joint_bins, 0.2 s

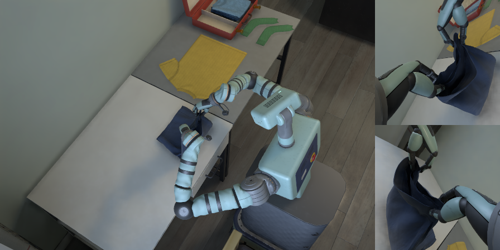R joints 85 33 -34 116 91 -120 87, 509 11 385, 15 10 -98, 83 52 18, 0, tips 16 35 103, 18 48 105, 4 46 105. L joints 71 61 -22 124 102 -104 69, 509 140 384, 15 -9 -98, -83 52 -18, 0, tips 14 -35 103, 17 -48 106, 3 -47 104. Torso joints 159. Base. Camera -47 842 1955, 31 -41 -86, -85 -53 -6

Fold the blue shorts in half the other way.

127 126 128 117 123 131 122 0 128 128 128 128 128 128 128 128 128 130 123 123 119 121 128 126 0 128 128 128 128 128 128 128 128 128 128 128 128 128
